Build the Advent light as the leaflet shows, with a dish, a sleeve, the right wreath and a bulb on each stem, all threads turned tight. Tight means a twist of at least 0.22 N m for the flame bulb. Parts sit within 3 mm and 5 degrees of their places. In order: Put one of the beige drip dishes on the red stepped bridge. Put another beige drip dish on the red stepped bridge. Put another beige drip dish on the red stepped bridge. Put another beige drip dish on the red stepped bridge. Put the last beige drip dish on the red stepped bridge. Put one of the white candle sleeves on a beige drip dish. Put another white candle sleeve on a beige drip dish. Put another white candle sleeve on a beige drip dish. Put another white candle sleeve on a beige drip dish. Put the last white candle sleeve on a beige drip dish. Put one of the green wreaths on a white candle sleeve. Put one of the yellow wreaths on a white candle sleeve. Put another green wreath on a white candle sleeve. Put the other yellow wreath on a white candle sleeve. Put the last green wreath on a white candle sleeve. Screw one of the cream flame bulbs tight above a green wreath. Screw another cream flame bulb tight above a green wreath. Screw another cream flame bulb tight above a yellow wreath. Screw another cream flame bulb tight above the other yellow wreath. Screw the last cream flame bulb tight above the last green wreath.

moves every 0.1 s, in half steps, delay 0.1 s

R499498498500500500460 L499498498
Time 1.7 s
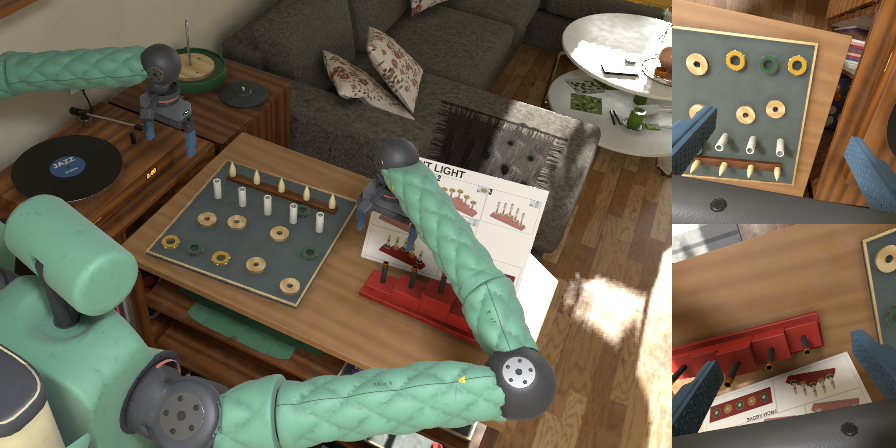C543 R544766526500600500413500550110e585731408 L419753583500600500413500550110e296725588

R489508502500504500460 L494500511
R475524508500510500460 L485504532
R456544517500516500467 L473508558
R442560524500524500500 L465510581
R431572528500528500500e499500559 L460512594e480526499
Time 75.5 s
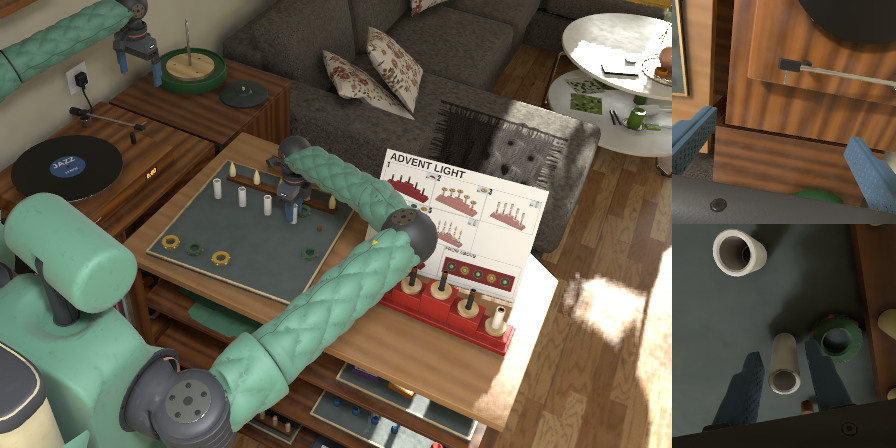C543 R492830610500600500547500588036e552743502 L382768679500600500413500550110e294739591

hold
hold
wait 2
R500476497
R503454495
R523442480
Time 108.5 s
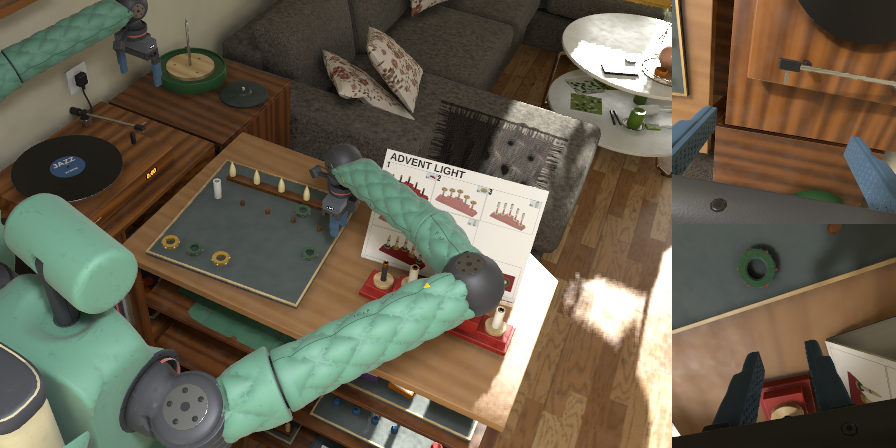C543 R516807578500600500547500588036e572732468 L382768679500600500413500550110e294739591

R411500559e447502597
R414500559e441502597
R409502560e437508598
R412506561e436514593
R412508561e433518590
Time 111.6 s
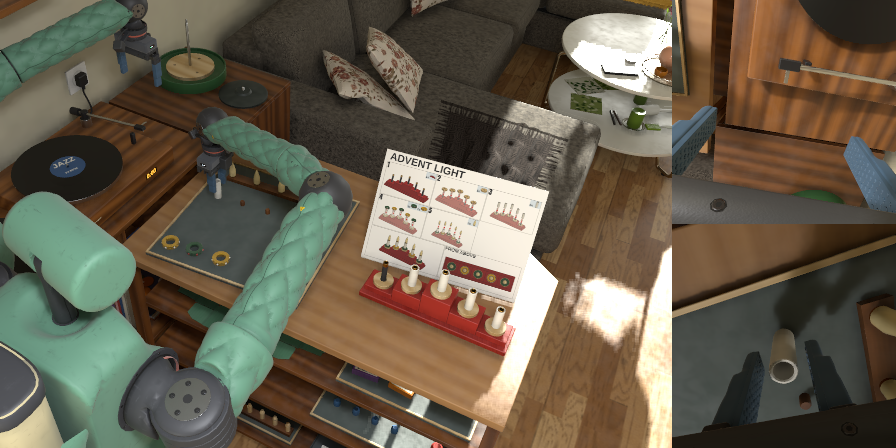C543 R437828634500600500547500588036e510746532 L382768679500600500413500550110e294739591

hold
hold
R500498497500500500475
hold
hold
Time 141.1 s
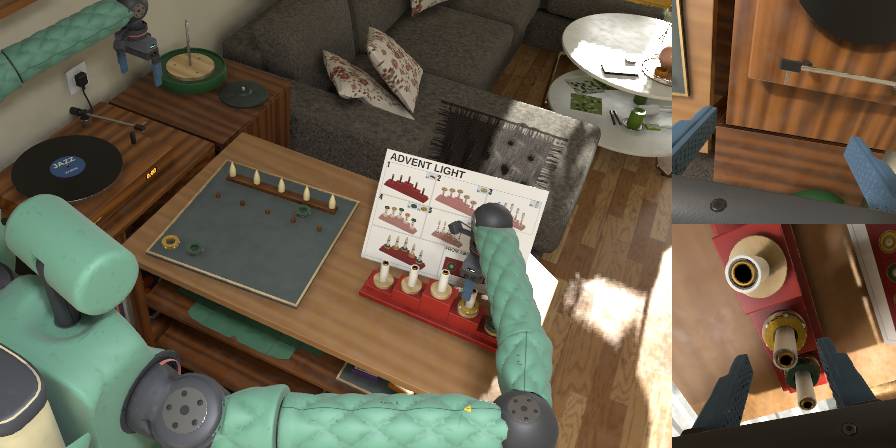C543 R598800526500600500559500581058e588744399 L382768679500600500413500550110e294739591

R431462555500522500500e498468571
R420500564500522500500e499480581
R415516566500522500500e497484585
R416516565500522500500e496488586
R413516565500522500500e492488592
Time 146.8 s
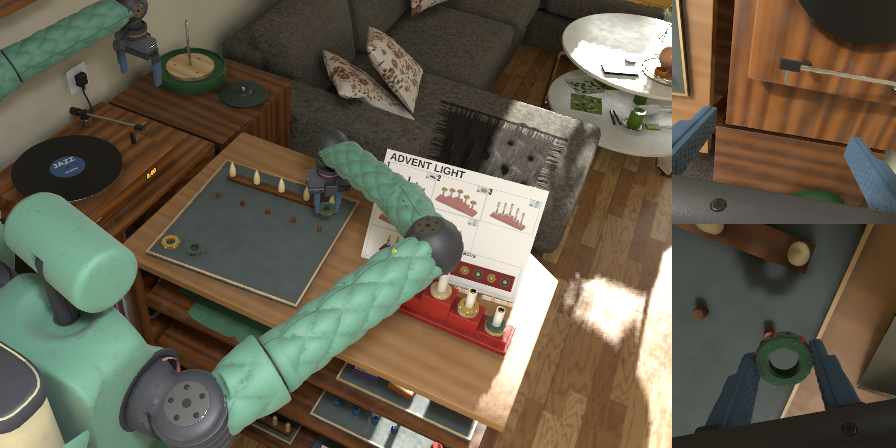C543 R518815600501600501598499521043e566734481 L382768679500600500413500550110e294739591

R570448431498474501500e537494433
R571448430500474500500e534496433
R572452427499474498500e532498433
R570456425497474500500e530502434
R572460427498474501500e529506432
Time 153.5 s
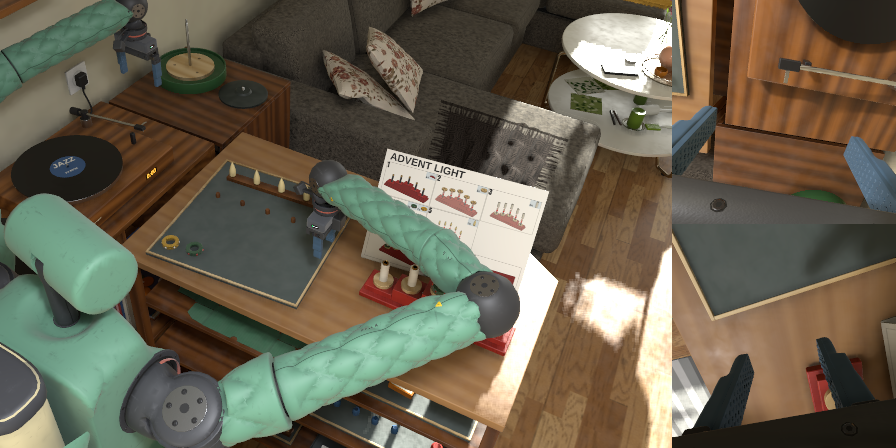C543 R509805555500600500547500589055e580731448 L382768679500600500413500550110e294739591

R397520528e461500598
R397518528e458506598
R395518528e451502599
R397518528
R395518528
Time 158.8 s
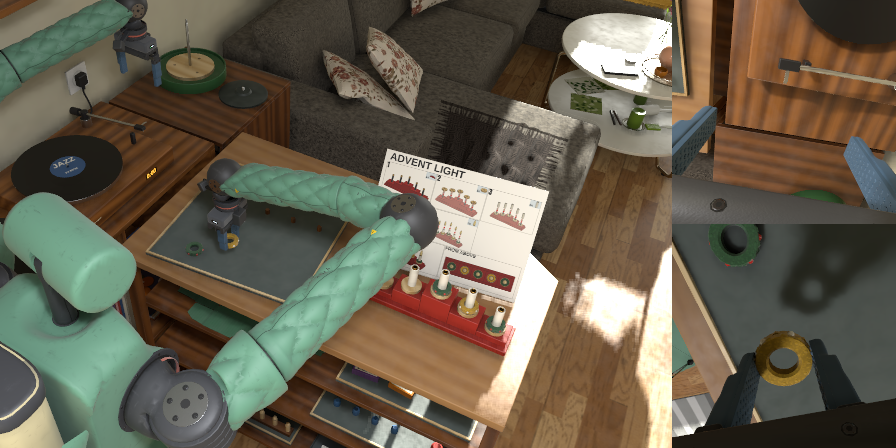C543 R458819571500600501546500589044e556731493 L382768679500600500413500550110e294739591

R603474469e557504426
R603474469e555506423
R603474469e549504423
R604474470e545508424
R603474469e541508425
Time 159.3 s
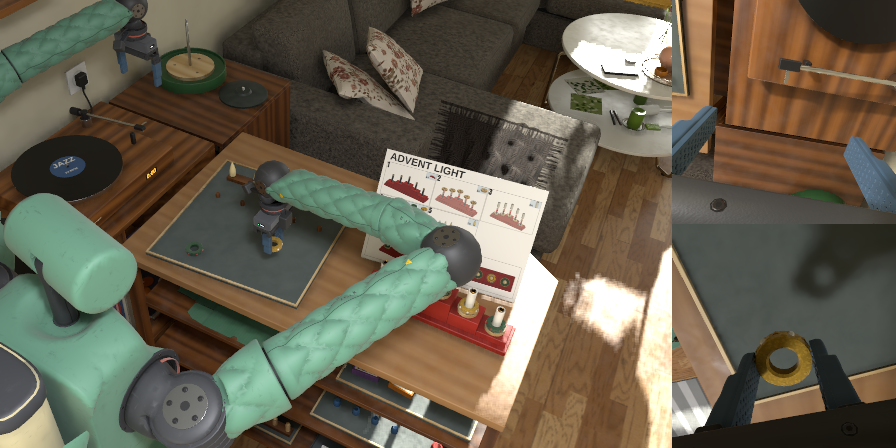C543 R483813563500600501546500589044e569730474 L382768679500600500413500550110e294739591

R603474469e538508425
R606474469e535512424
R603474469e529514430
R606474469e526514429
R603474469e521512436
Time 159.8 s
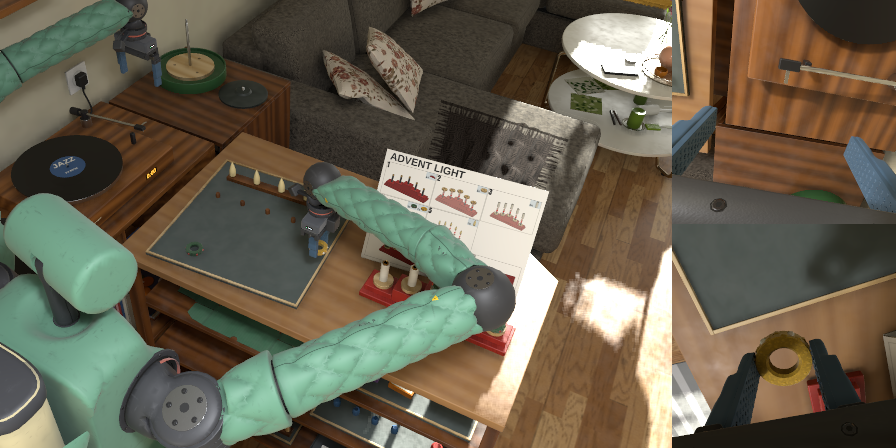C543 R515806555500600500547500589044e581732445 L382768679500600500413500550110e294739591

R603474469e518512439
R603474469e515514442
R603474469e514514443
R606474469e511512448
R606474469e509512452
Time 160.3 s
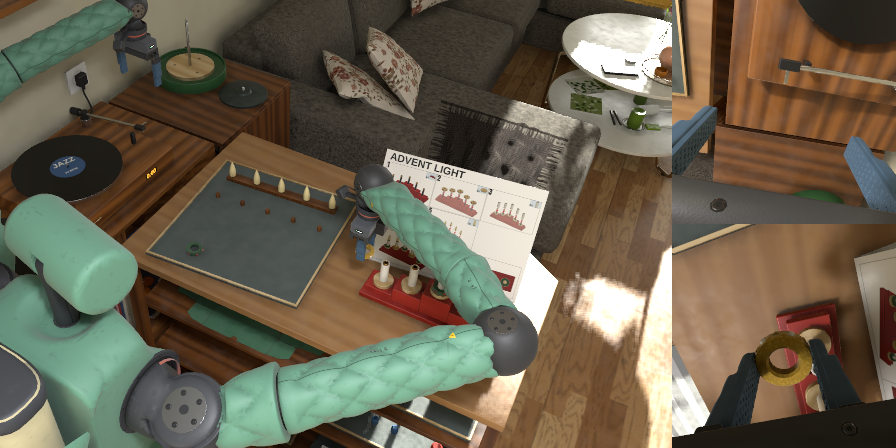C543 R540800548500600500546500589044e585734429 L382768679500600500413500550110e294739591

R603476469e507514457
R598480470e505512464
R588490473
R567500479
R542508484
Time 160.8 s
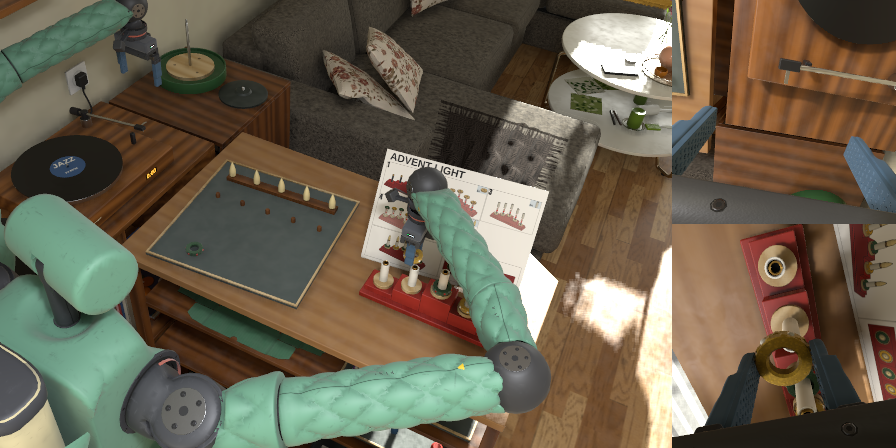C543 R567795540500600500547500589044e587738414 L382768679500600500413500550110e294739591

R522506492
R505500496500500500500
R499498498
hold
hold
hold
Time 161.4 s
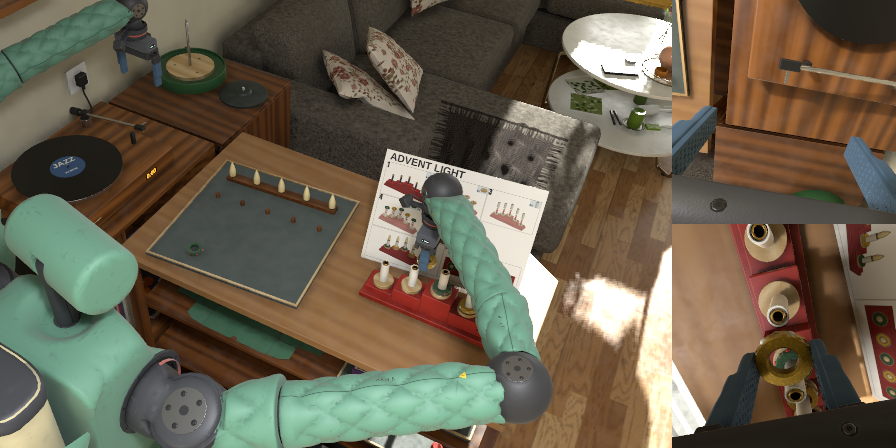C543 R573797538500600500547500588044e588740412 L382768679500600500413500550110e294739591

R499496498
R497496500
hold
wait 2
R490502501
R481508506
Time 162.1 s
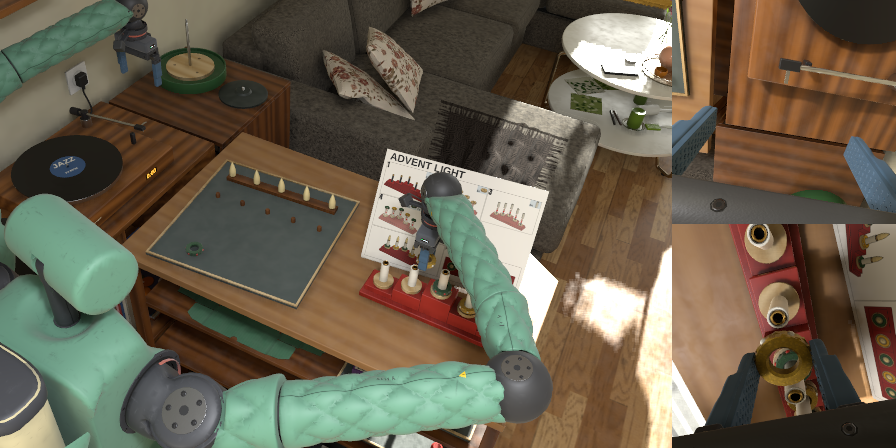C543 R573797539500600500547500588044e587739412 L382768679500600500413500550110e294739591

R478512508
R479514510
R484518506
R491518502e500502518
R497516500e499498517
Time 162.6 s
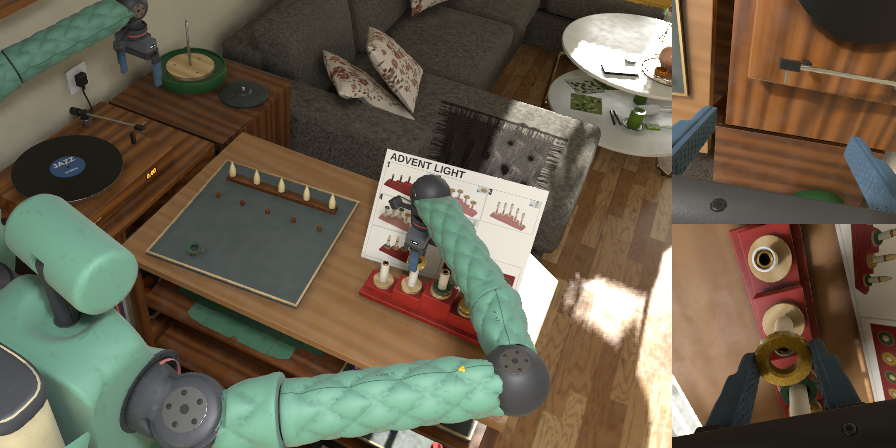C543 R568802541500600500547500588044e588740415 L382768679500600500413500550110e294739591

R500514497e500504516
R500514497
R500518497
R499526498
R499536498
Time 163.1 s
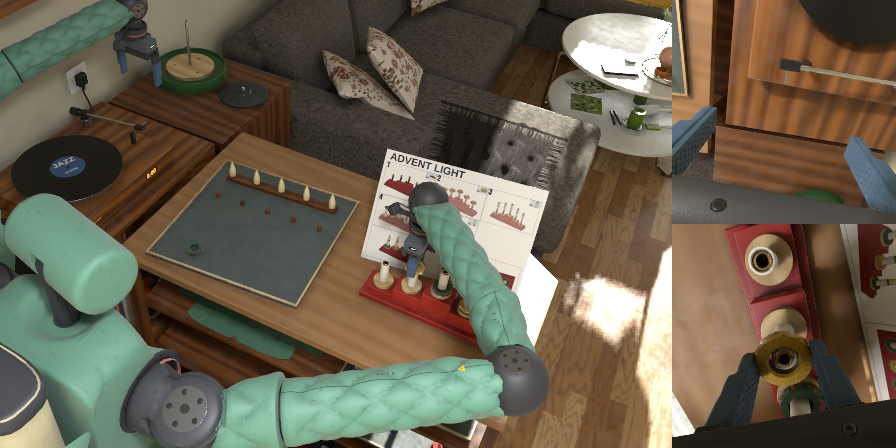C543 R568807541500600500547500588044e588741416 L382768679500600500413500550110e294739591

R500542497
R500542497
R500536497
R500526497
R499514498e499500517
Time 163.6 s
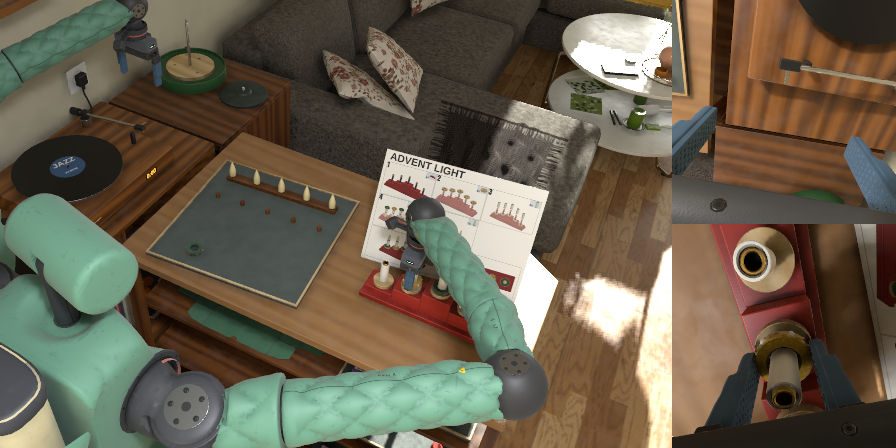C543 R568819541500600500547500589044e589746417 L382768679500600500413500550110e294739591

R499508498500500500511
hold
hold
hold
hold
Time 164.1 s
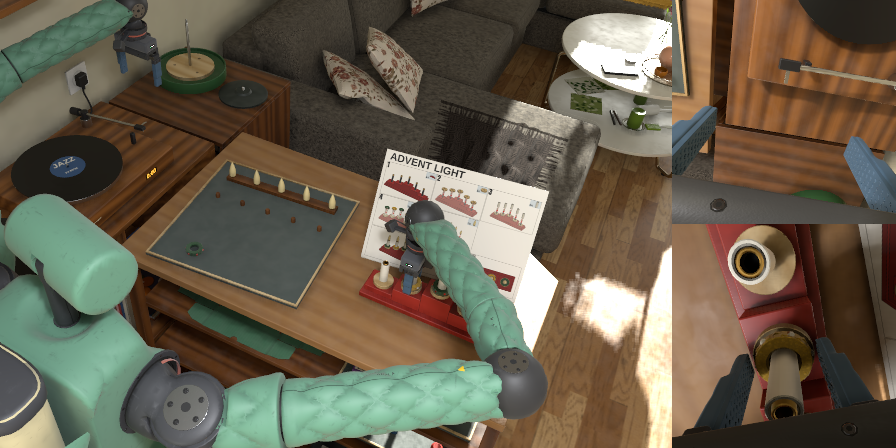C543 R568820541500600500547500589055e588745417 L382768679500600500413500550110e294739591

hold
R497476497
R492454499
R467444508500500500503
R438446514
R416456520e491474553
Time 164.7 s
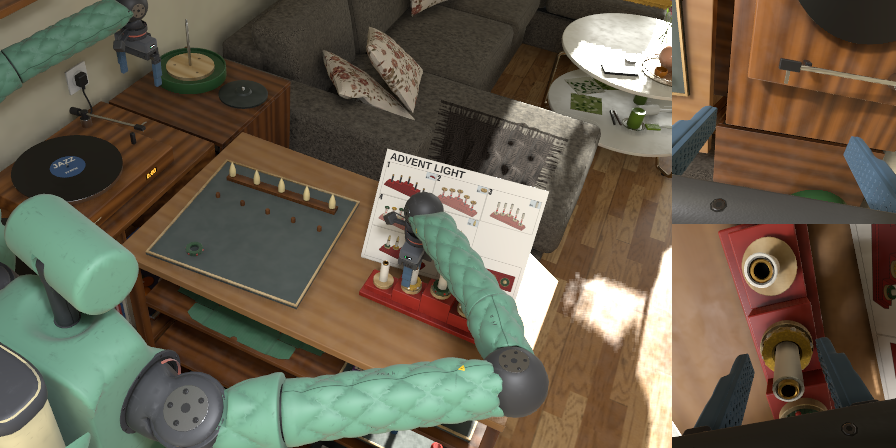C543 R565813542500600500547500588056e588743418 L382768679500600500413500550110e294739591

R406470523e489472560
R403480526e488478566
R402486525e487484570
R399490524e485488574
R399496524e482486577
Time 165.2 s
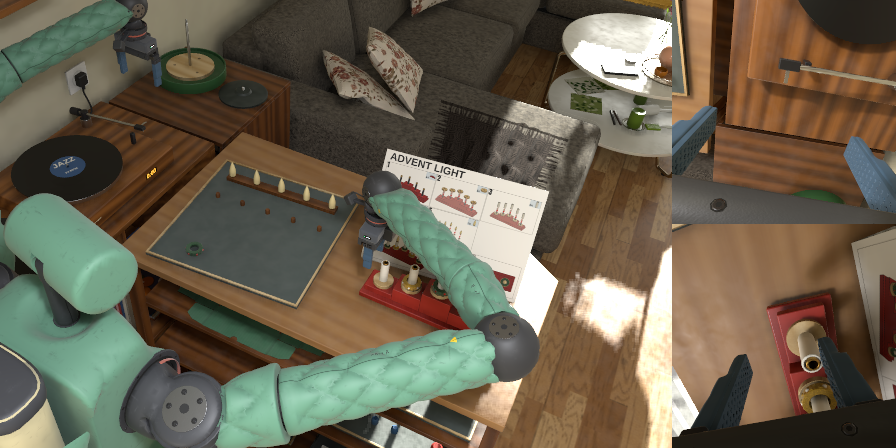C543 R537805549500600500547500589058e584735435 L382768679500600500413500550110e294739591

R401504523e479488579
R401510523e478494581
R402514525e473498587
R402516525e471498586
R403518523e467500587
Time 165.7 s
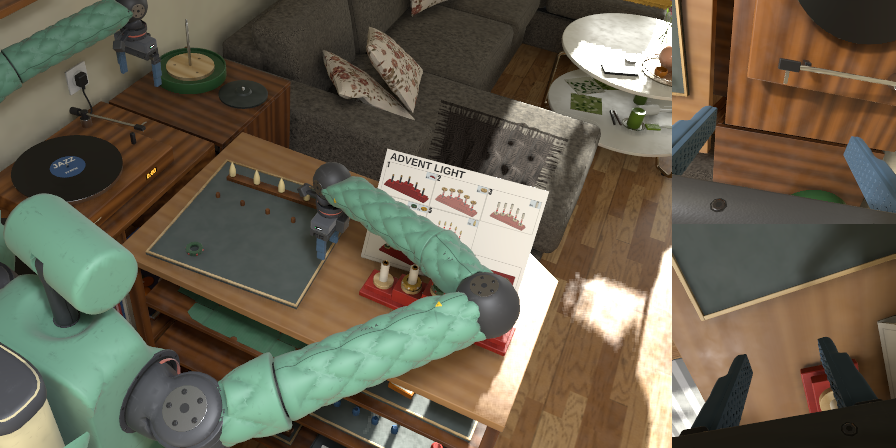C543 R509808557500600499547500588058e578731455 L382768679500600500413500550110e294739591

R403518523e464500587
R403518523
R403518523
R401518523
R401518523e447508591
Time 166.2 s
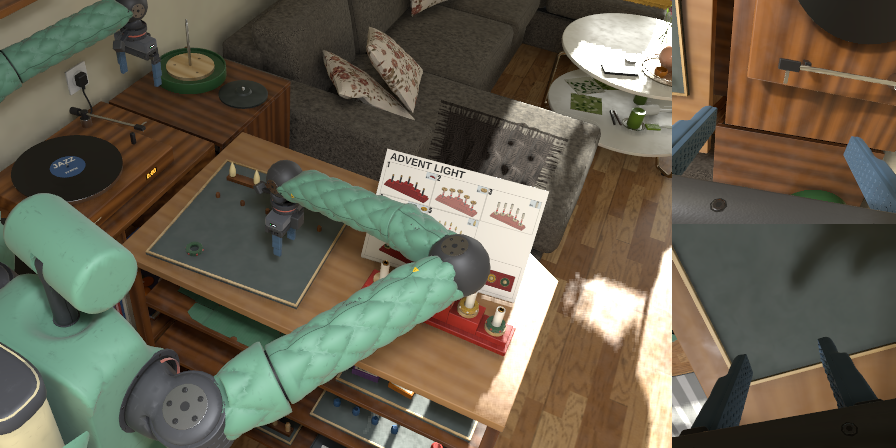C543 R482814564500600499547500588058e567731478 L382768679500600500413500550110e294739591

R403516523e445504586
R401518523e440510587
R402518525e436514585
R406516523
R401518523
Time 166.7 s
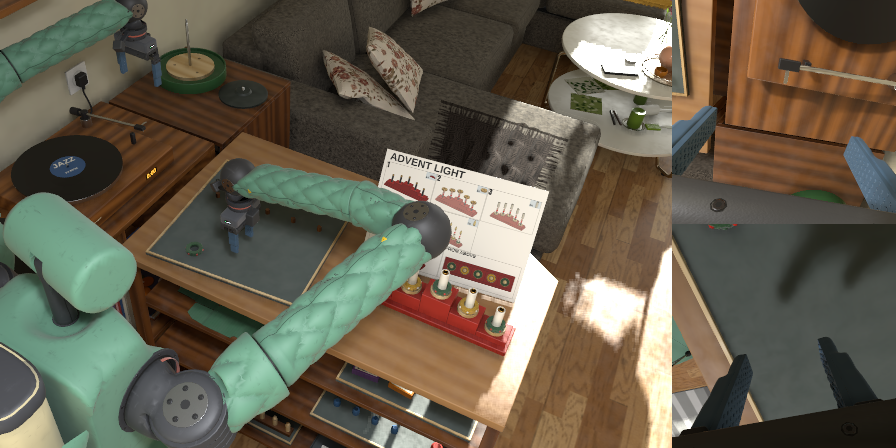C543 R455819571500600499547500589058e550731499 L382768679500600500413500550110e294739591

R403518523
R411520522
R419520520e432518562
R440518513e447516546
R463512506
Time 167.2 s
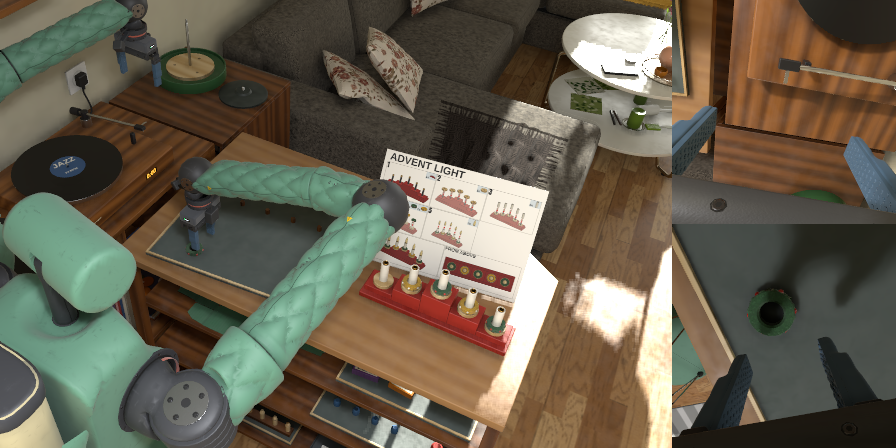C543 R432825577500600499547501588058e535734514 L382768679500600500413500550110e294739591

R483506502
hold
hold
R500498497
hold
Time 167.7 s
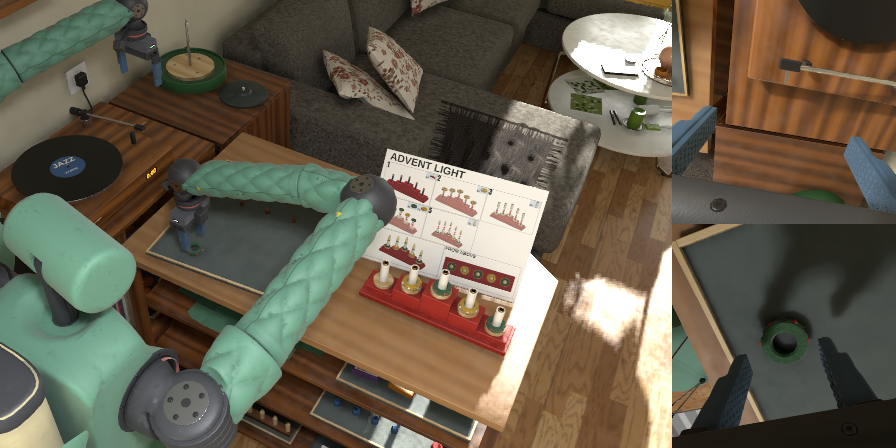C543 R427827579500600500547500589058e531735517 L382768679500600500413500550110e294739591

hold
R502498496
hold
hold
hold
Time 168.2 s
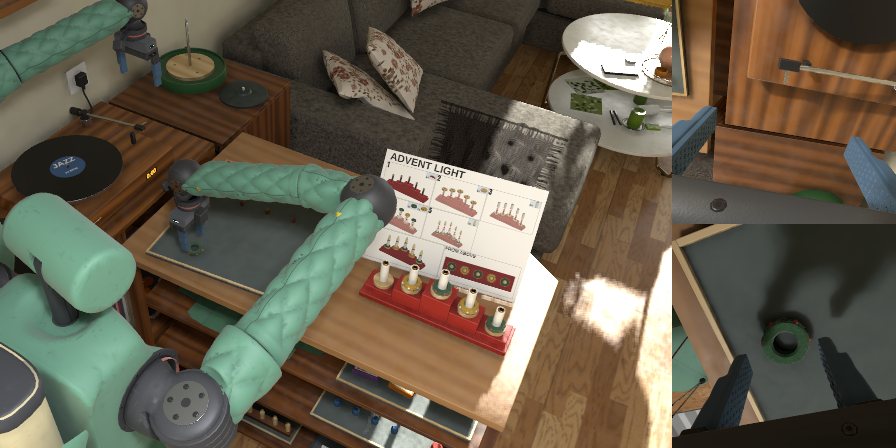C543 R427827578500600500547500589058e532735517 L382768679500600500413500550110e294739591

R502516499
R502536499
R503538497
R502528499
R500514497
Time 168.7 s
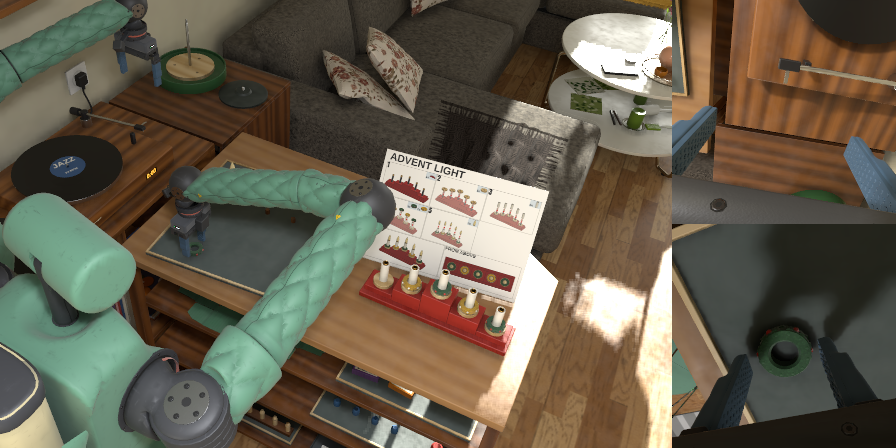C543 R428834579500600500547500588058e531739519 L382768680500600500413500550110e294739591

hold
hold
R500496497500500500476
hold
hold
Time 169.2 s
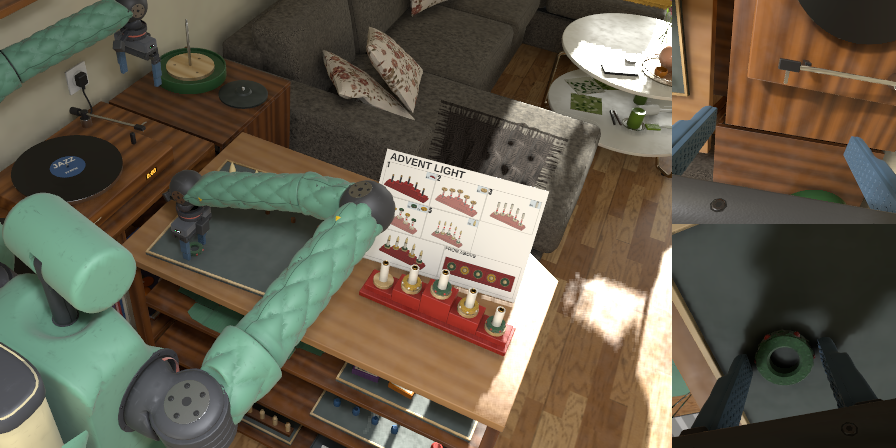C543 R427836578500600500547500589056e531740519 L382768679500600500413500550110e294739591

hold
hold
hold
R506476498
R516456494
R549454486
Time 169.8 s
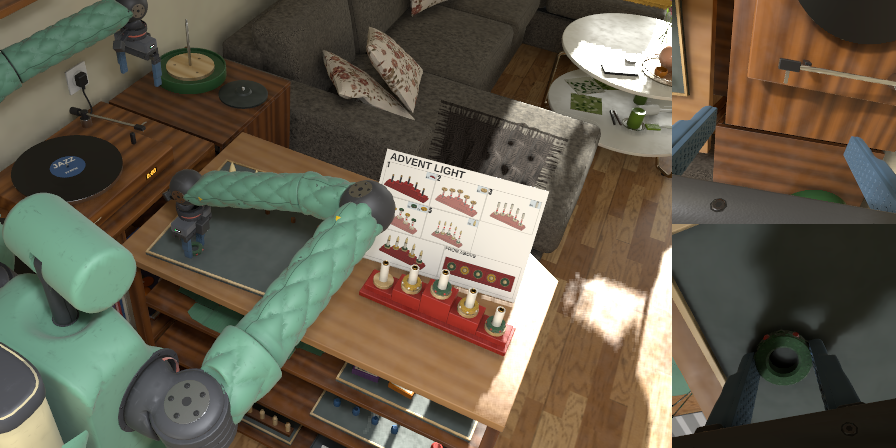C543 R428833578500600500547500589043e533738517 L382768679500600500413500550110e294739591

R584464477e562488449
R601468473e571492438
R605470472500500500500e570494434
R604474473e564496433
R601474473
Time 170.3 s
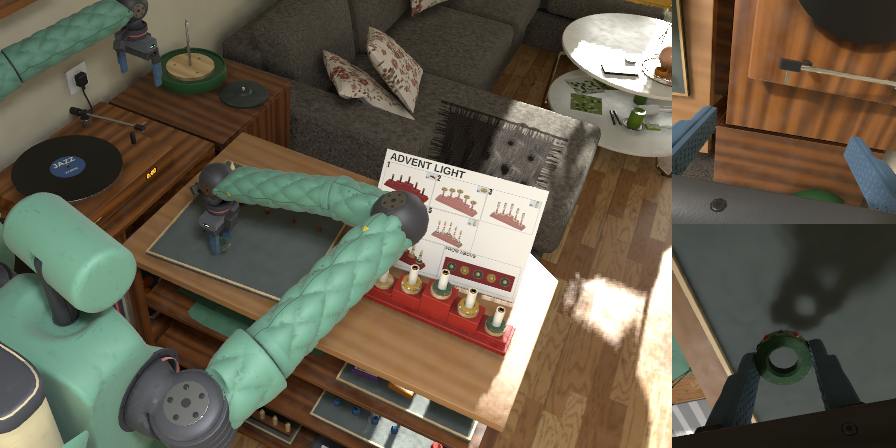C543 R452824573500600500546500589043e552733498 L382768679500600500413500550110e294739591

R604472473
R605472472
R603472472e550500427
R605472472e546498425
R605472472e543502425
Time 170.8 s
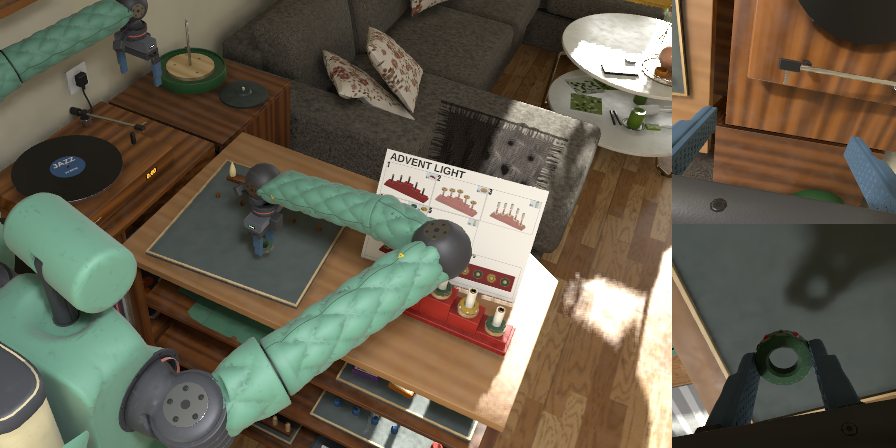C543 R480817566500600500546500589043e568731475 L382768679500600500413500550110e294739591

R603474472e539508429
R604472473e536508429
R602474474e533510431
R601474473e529510432
R604472473e526510432
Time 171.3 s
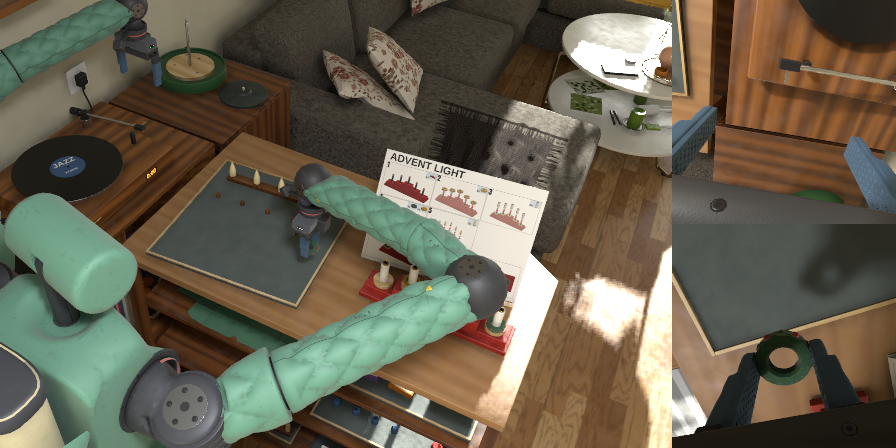C543 R509810559500600500546500589043e579732452 L382768679500600500413500550110e294739591

R604472473e521512439
R607472473e520510438
R605474472e517512443
R604474473e513512448
R597480474e512514455
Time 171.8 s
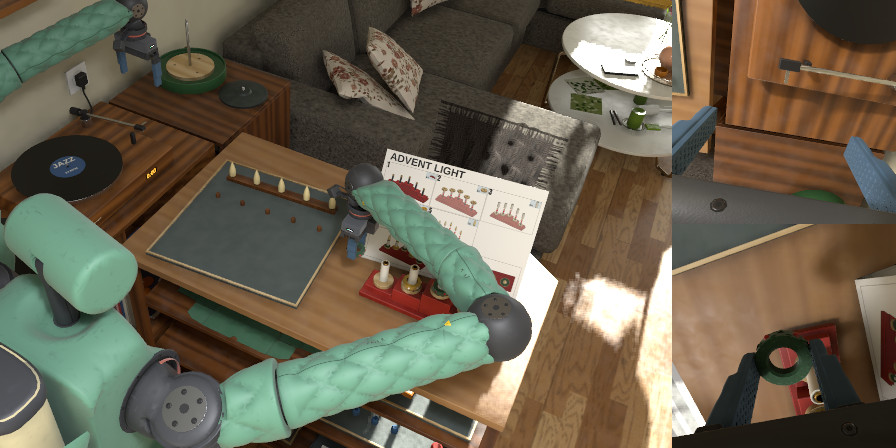C543 R535804552500600500546500589043e584734436 L382768679500600500413500550110e294739591

R591488476e510516462
R568500481e506514479
R543508486
R520506493
R506500498
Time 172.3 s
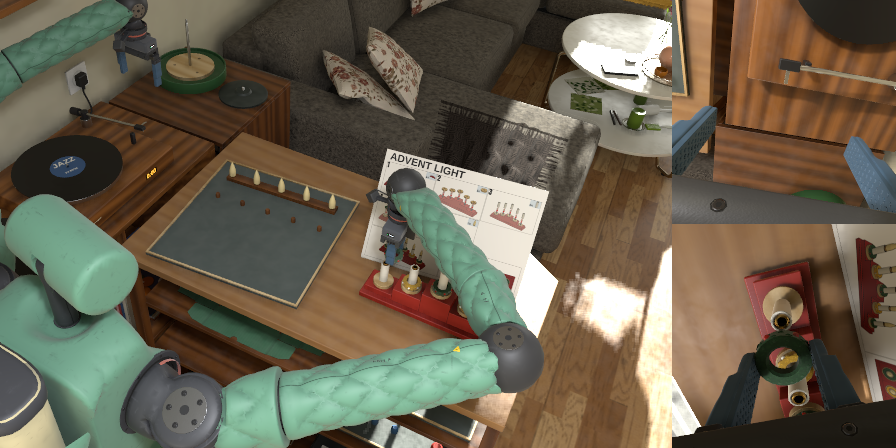C543 R556803547500600500546500589043e586737424 L382768679500600500413500550110e294739591

hold
hold
hold
R491502502
R482508507
R478512508
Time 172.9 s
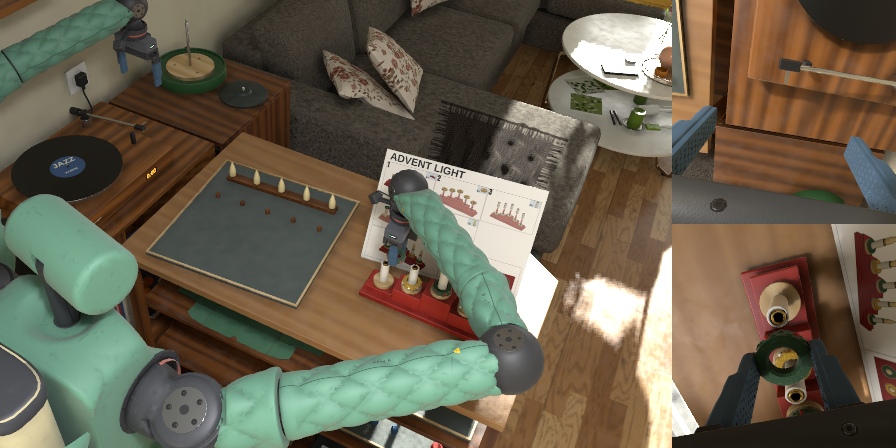C543 R556803547500600500547500589043e586737424 L382768679500600500413500550110e294739591

R478514508
R486516505
R490518501
R496518498
R500516497
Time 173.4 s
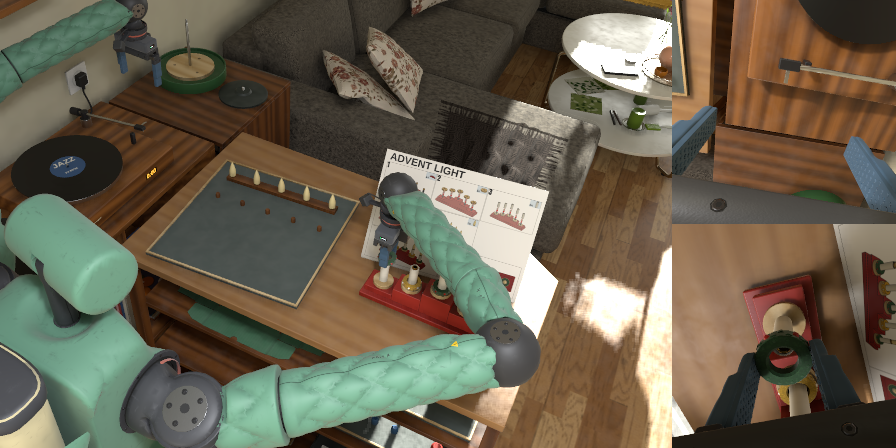C543 R551808550500600500547500589043e586739428 L382768679500600500413500550110e294739591

R500514497
R500516497e499504514
R500526497
R500536497
R500546497
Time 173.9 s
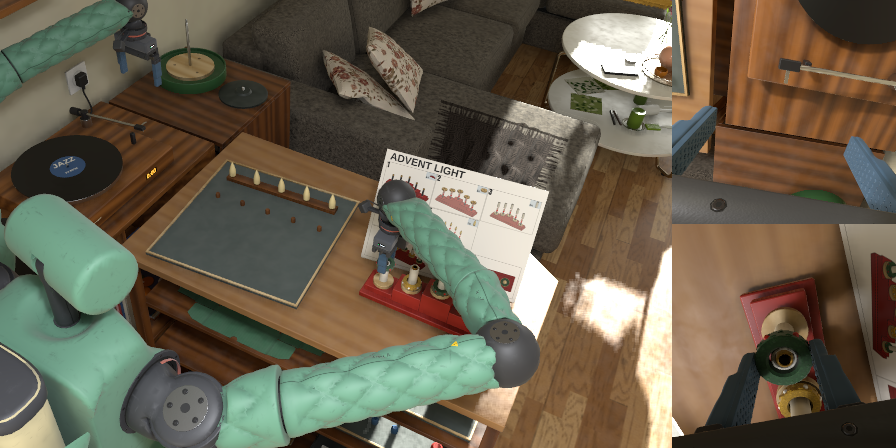C543 R551815550500600500546500589043e586741429 L382768679500600500413500550110e294739591

R500544497
R502536499
R500524497
R500514497
R499506498502500499512
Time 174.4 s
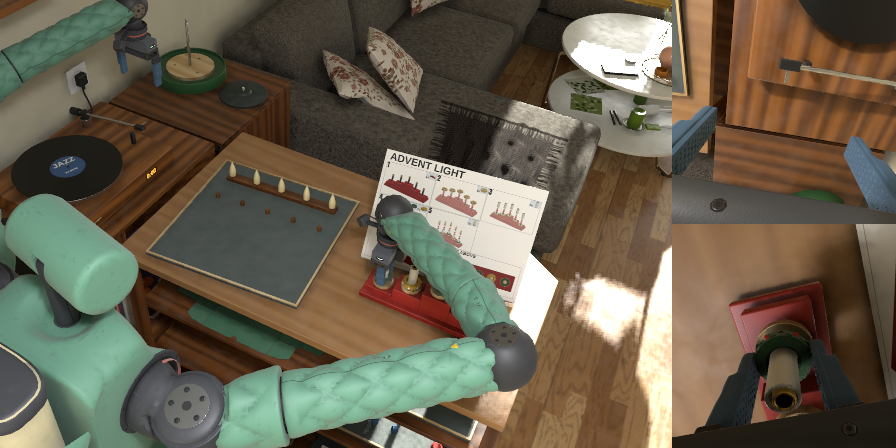C543 R551825550500600500546500589043e587745430 L382768679500600500413500550110e294739591

hold
hold
R502498499
hold
R500498497
hold
